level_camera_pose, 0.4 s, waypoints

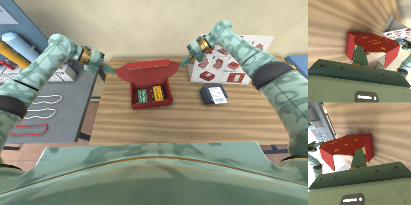R 160 420 472, -66 75 -11, 74 66 11, 0. L -227 419 417, 66 75 10, 74 -66 10, 0. Base. Camera 609, 0 88 47, 100 0 0
R540605368434575489574566511000 L443605354566575510574434510000 B500500500

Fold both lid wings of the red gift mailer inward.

R539605364434574490574567511000 L445605350566575510574433510000
